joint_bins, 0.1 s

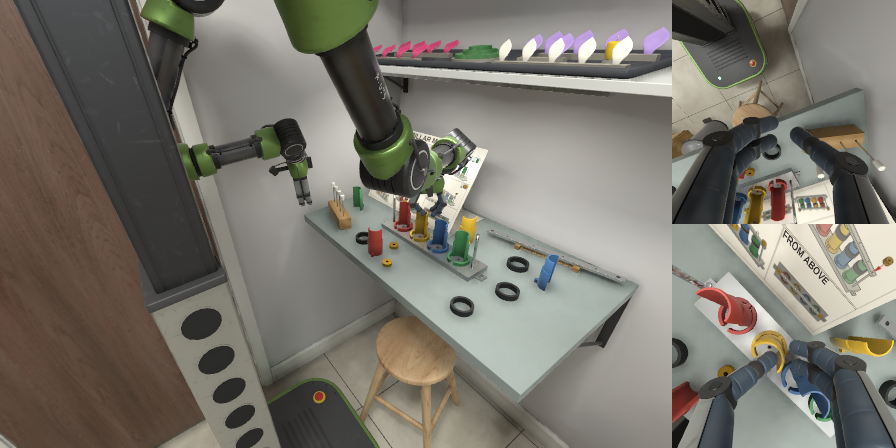R joints -21 26 59 36 -92 52, 581 49 973, 24 15 -96, 78 -61 10, 13, tips 0 -16 145, 12 14 146, -12 14 146. L joints -9 -39 133 -41 -77 -103, 271 269 1035, 10 3 -99, 45 89 7, 13, tips 0 15 146, 12 -15 147, -12 -14 147. Torso joints 842. Base. Camera -102 -568 1484, 42 74 -52, 84 -53 -8

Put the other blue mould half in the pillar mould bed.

133 129 131 115 114 101 28 128 128 128 128 128 128 128 128 128 128 128 128 128 128 128 25 128 128 128 128 128 128 128 128 128 128 128 128 128
